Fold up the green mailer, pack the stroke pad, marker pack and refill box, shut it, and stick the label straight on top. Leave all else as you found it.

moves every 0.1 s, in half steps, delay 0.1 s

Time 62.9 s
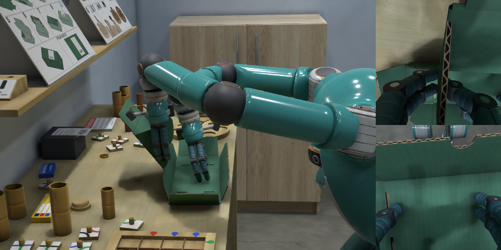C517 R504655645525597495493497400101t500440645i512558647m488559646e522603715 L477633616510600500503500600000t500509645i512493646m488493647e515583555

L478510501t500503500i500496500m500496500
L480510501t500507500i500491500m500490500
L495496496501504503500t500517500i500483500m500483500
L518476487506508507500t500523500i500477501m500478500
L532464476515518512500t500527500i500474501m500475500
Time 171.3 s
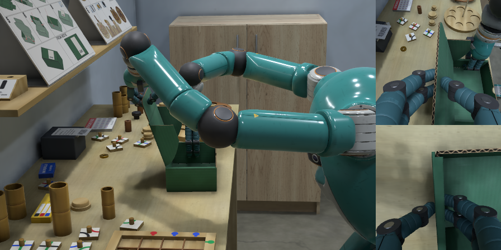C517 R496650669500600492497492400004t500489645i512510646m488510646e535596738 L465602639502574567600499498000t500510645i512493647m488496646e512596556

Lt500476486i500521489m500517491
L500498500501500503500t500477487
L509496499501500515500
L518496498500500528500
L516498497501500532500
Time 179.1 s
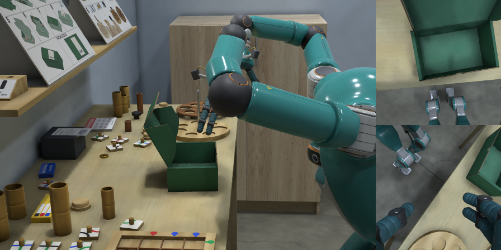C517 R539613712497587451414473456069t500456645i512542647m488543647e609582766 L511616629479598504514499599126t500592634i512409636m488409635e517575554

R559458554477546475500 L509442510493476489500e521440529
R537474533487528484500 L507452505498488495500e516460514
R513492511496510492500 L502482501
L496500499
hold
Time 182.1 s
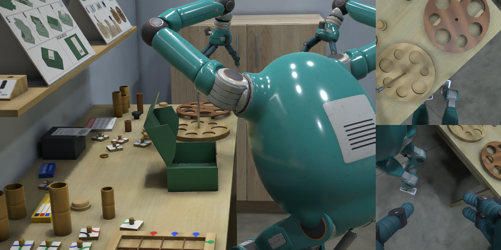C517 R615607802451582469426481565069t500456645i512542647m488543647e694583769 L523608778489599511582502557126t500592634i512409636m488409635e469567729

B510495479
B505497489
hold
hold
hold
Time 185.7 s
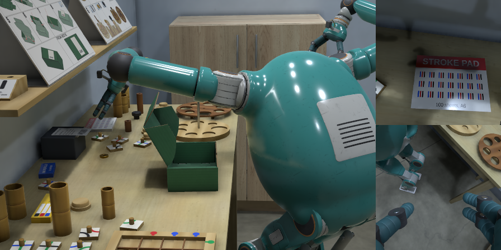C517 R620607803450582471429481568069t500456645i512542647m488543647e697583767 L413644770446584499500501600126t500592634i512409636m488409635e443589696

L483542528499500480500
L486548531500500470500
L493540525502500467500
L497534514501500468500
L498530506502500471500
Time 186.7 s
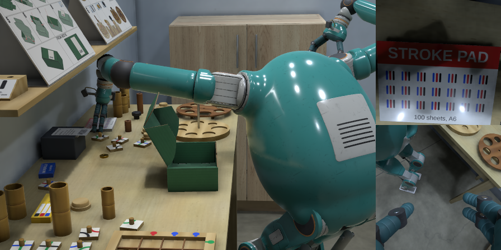C517 R620607803450582471429481568069t500456645i512542647m488543647e697583767 L410660777484599500500501600126t500593634i512409636m488408635e444597707

Lm500501501
Lt500495504i500504503m500504503
L501498498t500487509i500512508m500512508
L501494498i500512508m500511508
L499494497497500501500t500486509i500512508m500513509
L499496497t500493504i500499499m500512507
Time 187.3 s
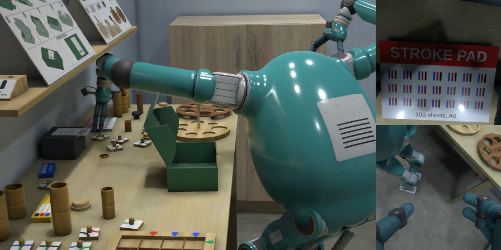C517 R620607803450582471429481568069t500456645i512542647m488543647e697583767 L410659777484599500501500600126t500585640i512418642m488414640e444597707

L501498498t500499500m500508505
Lt500495502i500506502m500505502
Lt500484506i500514506m500512504
L500500500t500474509i500522509m500519506
L500492500500500511500t500471509i500521508m500521507
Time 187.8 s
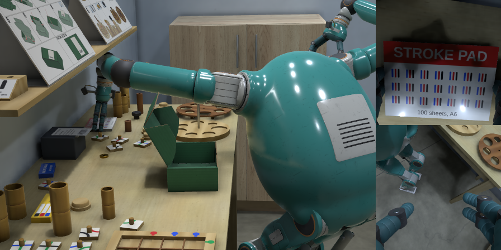C517 R620607803450582471429481568069t500456645i512542647m488543647e697583767 L411658777484599499501502600126t500582642i512421643m488420643e444596707

L503484499501500520500
L503480499500500523500
L503480499500500523500
L502488501
L501494503500500504500
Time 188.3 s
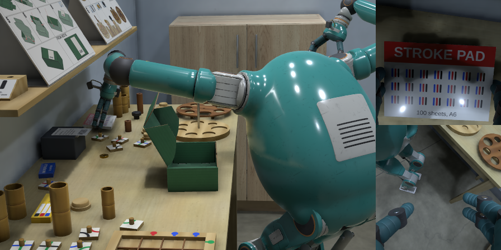C517 R620607803450582471429481568069t500456645i512542647m488543647e697583767 L411654777467595499501501600126t500580643i512420644m488420643e444594704

Lt500475508i500520507m500520507
L500500500
Lt500477507i500518506m500519506
Lt500478507m500518506
Li500517506m500517506
L499500497
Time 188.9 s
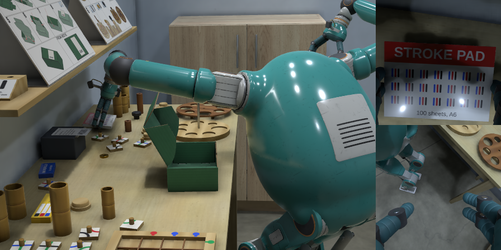C517 R620607803450582471429481568069t500456645i512542647m488543647e697583767 L411654777467594499501501600126t500580642i512420644m488420643e444594704

hold
hold
Lt500477508m500518507
hold
L509482499500500511500
L522454498499500532500
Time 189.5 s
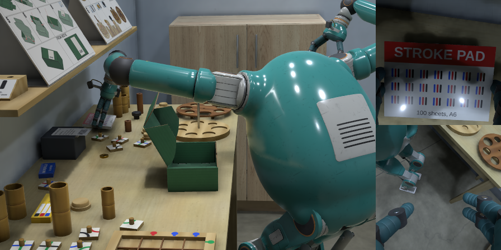C517 R620607803450582471429481568069t500456645i512542647m488543647e697583767 L410654777467594499501501600126t500580642i512420644m488420643e444594704

L536432496500500534500e504468489
L548422497e507464494
L562432495500500494500
L577458492498500470500
L587476490499500457500
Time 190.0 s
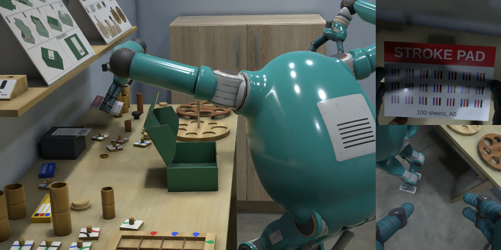C517 R620607803450582471429481568069t500456645i512542647m488543647e697583767 L421638776452588500501501600126t500580643i512420644m488420643e445586701

L589482490500500455500
L573464493499500461500
L540432496498500478500
L515432499499500491500i500516505m500518506
L506466500
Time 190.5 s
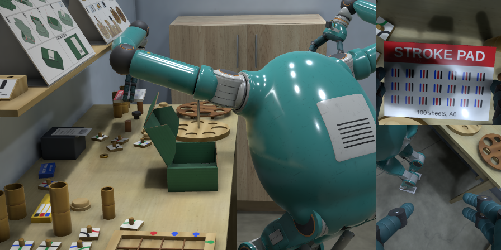C517 R620607803450582471429481568069t500456645i512542647m488543647e697583767 L441627773483598498501502600126t500580643i512420644m488420643e445583701

L500492500501500498500
hold
L500500500t500474508i500519507m500521507
L523496502500506500500t500473508
L562486506500516500500i500520507m500522507e506486507
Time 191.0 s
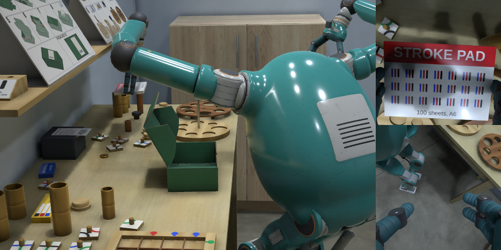C517 R620607803450582471429481568069t500456645i512542647m488543647e697583767 L442623773484599499501501600126t500580643i512420643m488420643e446582701

L589476507500522500500e510480514
L598474506500524500500i500519506m500521507e510482519
L598476506500526500500e512484526
L596478506500526500500e514484531
L598476506500524500500e517484536
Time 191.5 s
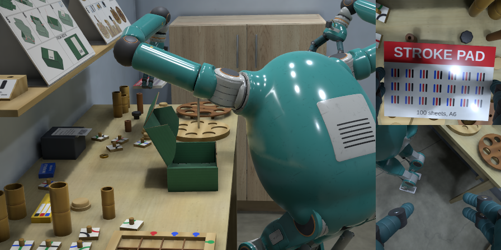C517 R620607803450582471429481568069t500456645i512542647m488543647e697583767 L464618775484599502520501598126t500580643i512420643m488420643e448578705

L598476506498524499500e521478540
L595476508498526499500e527468538
L595478508500526500500e532462535
L595476508501524498500e535466539
L596476506501524498500e537472544
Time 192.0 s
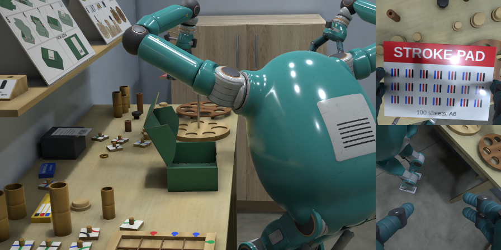C517 R620607803450582471429481568069t500456645i512542647m488543647e697583767 L493611777485599506545502589126t500580643i512420643m488420643e457569718

L596476506501524498500
L596476506500524500500
L595476508500526500500
L597476508498526499500
L574482506501518498500
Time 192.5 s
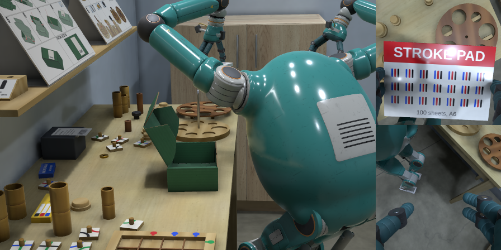C517 R620607803450582471429481568069t500456645i512542647m488543647e697582767 L517605779486599509563502578126t500580643i512420643m488420643e467563729

L535492502501508498500
hold
hold
hold
hold
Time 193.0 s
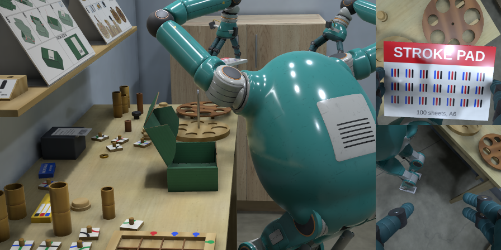C517 R620607803450582471429481568069t500456645i512542647m488543647e697582767 L526603779488599510569501572126t500580643i512420643m488420643e472562734

hold
L500498500
L499498502
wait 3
B498501503
B493504511
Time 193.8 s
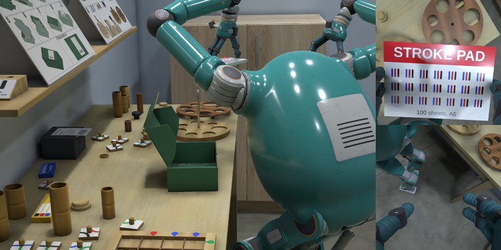C517 R620607803450582471429481568069t500456645i512542647m488543647e697582767 L526603780488599510569501572126t500580643i512420643m488420643e472562733

B486509522
B478514534
Lt500474508i500518506 B470517545
B464520555
B459523563
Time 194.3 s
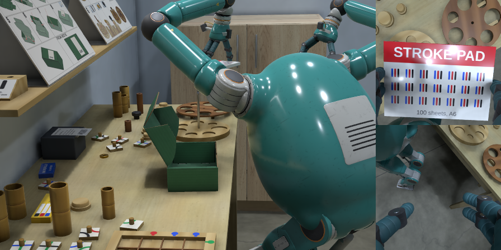C517 R606607794454582465421481559069t500456645i512542647m488543647e686582767 L516603759487599508560501580126t500580643i512420643m488420643e468562702

B455525569
B452527573
B450528577
B450527577
B450526576
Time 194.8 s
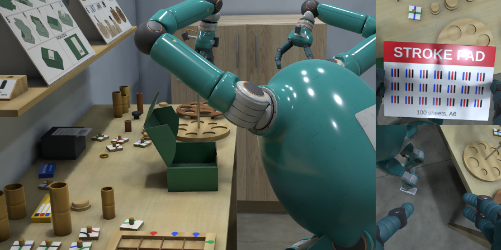C517 R583607769464582455409481538069t500456645i512542647m488543647e668582764 L504603714485599505538501592126t500580643i512420643m488420643e470562652

B452526573
B456525568
B460523561
B465520554
B471516545
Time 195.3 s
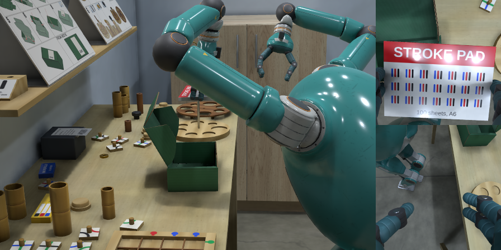C517 R565607737477582447403481512069t500456645i512542647m488543647e649582755 L504603663485599501513501599126t500580643i512420643m488420643e488562594

B478513535
B486509523
B493504510
hold
hold
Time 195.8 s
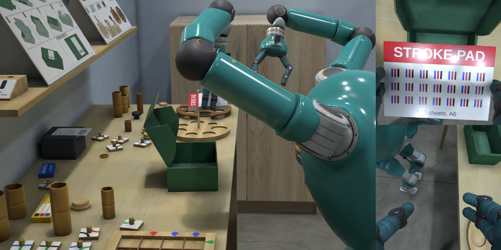C517 R561607722483582445402481501069t500456645i512542647m488543647e641582749 L508603641484599499501501600126t500580643i512420643m488420643e500562571

hold
hold
hold
hold
hold
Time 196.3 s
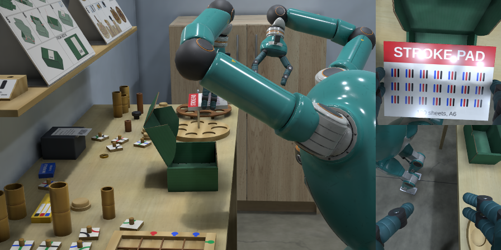C517 R561607723483582445402481501069t500456645i512542647m488543647e641582749 L508603642484599499501501600126t500580643i512420643m488420643e500562572

L497536501
L497572503
L494586504
L492586504
L483582505
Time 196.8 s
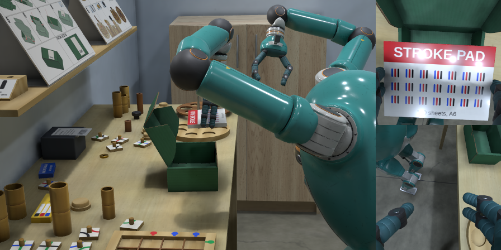C517 R561607723483582445402481501069t500456645i512542647m488543647e642582749 L507620643484599499501502600126t500580643i512420643m488420643e496570572

L471578504500498500500t500475508i500517506e484536496
L457570501e486534493
L449560500e486534491
L466536500
hold
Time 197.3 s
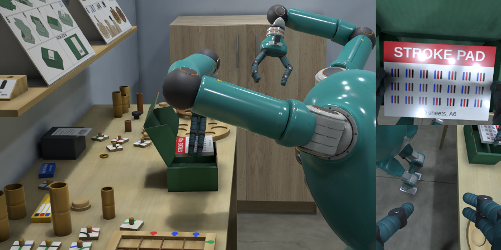C517 R560607723483582445402481501069t500456645i512542647m488543647e642582749 L498637643485599498500502600126t500580643i512420643m488420643e492578571

hold
hold
hold
hold
L494518500
L489538500
